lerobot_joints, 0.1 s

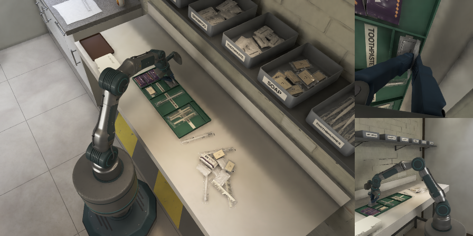R joints -27 24 93 -14 44 125, 617 253 36, 38 0 -93, 93 1 38, 1. Torso joints 18. Base. Camera -61 -843 1422, 32 49 -81, 84 -55 0
{"j1.pos": -27.1, "j2.pos": 23.5, "j3.pos": 93.1, "j4.pos": -14.1, "j5.pos": 44.0, "j6.pos": 125.2, "grip.pos": 2, "t1.pos": 18.0, "forward.pos": 0.0, "left.pos": 0.0, "turn_left.pos": 0.0}

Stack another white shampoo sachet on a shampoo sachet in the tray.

{"j1.pos": -27.0, "j2.pos": 23.5, "j3.pos": 93.1, "j4.pos": -14.1, "j5.pos": 44.1, "j6.pos": 125.0, "grip.pos": 19, "t1.pos": 18.0, "forward.pos": 0.0, "left.pos": 0.0, "turn_left.pos": 0.0}
